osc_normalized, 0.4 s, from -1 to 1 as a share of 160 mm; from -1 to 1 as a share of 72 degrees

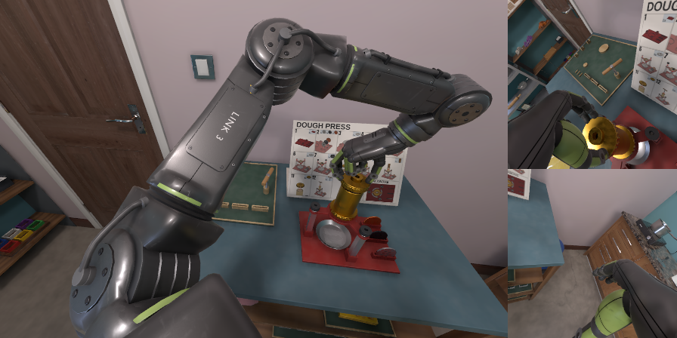R 423 -296 251, 0 0 -100, 100 0 0, 96, tips 15 -12 123, 21 106 124, 4 106 125, -13 107 122, -28 104 102. L 500 192 264, 6 -6 -100, 46 -89 8, 47, tips 14 -13 125, 24 -76 125, 6 -76 125, -10 -43 56, -22 -42 51. Base. Head 51 38. Camera 78 65 573, 50 61 -62, 77 -63 0

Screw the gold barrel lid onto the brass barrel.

[0.000, 0.000, 0.000, 0.000, 0.000, 0.000, -1.00, 0.000, 0.000, 0.000, 0.000, 0.000, 0.000, 0.000, 0.000, 0.000, 0.000, 0.000, 0.000, 0.000, 0.000, 0.000, 0.008, 0.002, -0.022, 0.000, 0.000, 0.000, 0.32, 0.000, 0.000, 0.000, 0.000, 0.000, 0.000, 0.000, 0.000, 0.000, 0.000, 0.000, 0.000, 0.000, 0.000, 0.000, 0.000, 0.000, 0.000, 0.000, 0.000]
